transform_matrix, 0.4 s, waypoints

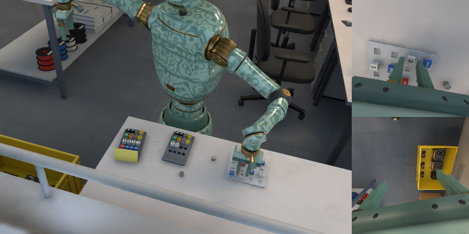R 443 -438 1054, 0 0 -100, 76 65 0, 110. L 323 572 782, 1 -1 -100, 45 -89 1, 27. Base. Camera 1208 927 1817, -59 -49 -65, -68 73 7
right matrix: -0.645 0.764 0.001 0.443 0.764 0.645 0.001 -0.438 0.000 0.001 -1.000 1.054; gripper: 0.110
left matrix: 0.891 0.454 0.012 0.323 0.454 -0.891 -0.007 0.572 0.008 0.012 -1.000 0.782; gripper: 0.027
base: 0.000 0.000 0.000

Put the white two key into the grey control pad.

left matrix: 0.891 0.454 0.014 0.324 0.455 -0.891 -0.006 0.572 0.010 0.012 -1.000 0.767
